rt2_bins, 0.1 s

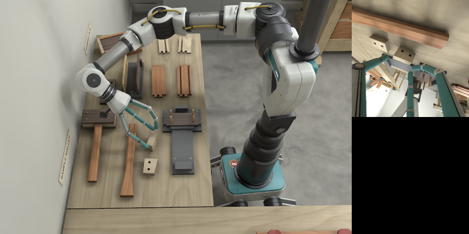R 482 25 62, -65 27 -71, -39 -92 0, 53, tips 0 -76 200, 10 5 200, -9 6 200. Camera 460 707 1125, -5 -56 -83, -99 10 -1

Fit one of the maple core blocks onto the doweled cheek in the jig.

0 128 128 122 128 129 128 178 128 128 128 128 128 128 128 128 128
